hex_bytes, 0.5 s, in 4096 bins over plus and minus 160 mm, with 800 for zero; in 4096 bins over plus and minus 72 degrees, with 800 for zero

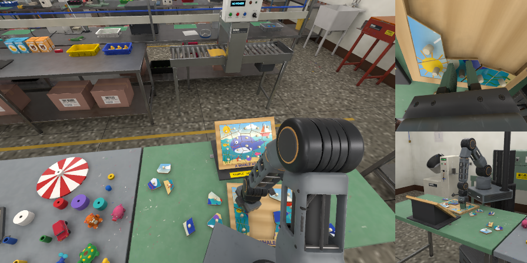R 204 745 249, 0 100 0, 37 0 -93, 22. Base. Camera 775, 0 74 68, 100 0 0

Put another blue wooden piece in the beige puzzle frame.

66F6AF6078008006E5A8F800800800
